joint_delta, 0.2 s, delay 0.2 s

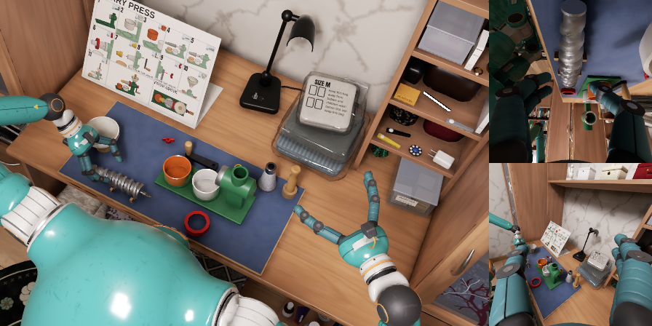R joints 12 65 72 136 122 -65 80, 311 -285 515, 66 75 -7, 74 -64 20, 126, tips 0 -75 146, 12 74 147, -12 74 147. L joints 26 97 -34 111 -45 52 -1, 357 308 85, 0 -67 -74, 100 -1 0, 57, tips 0 38 145, 12 -37 147, -12 -37 147. Torso joints 437. Base. Camera -273 -296 1442, 51 18 -84, 44 -89 8

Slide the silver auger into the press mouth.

L506489494503486495511501t500500500i500500500m500500500 B500500500
